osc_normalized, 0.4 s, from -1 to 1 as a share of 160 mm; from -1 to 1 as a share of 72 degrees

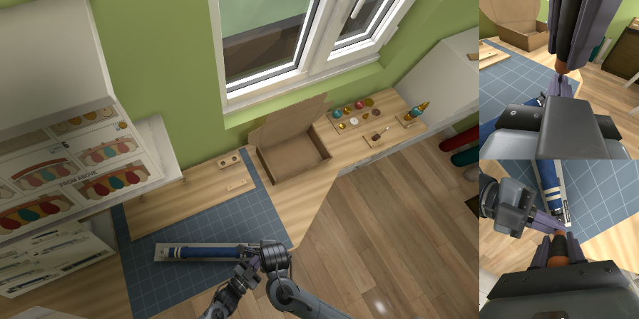R 172 -92 160, -1 0 -100, 100 -4 -1, 31. L 171 -90 96, 73 -66 -20, -67 -74 -1, 6. Base. Head 0 69. Camera 216 0 988, 36 0 -93, 0 -100 0

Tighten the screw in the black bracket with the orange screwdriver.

[0.001, 0.002, 0.000, 0.000, -0.006, -0.118, 0.41, 0.000, 0.000, 0.000, 0.000, 0.000, 0.000, 0.85, 0.000, 0.000, 0.000, 0.000, 0.000]
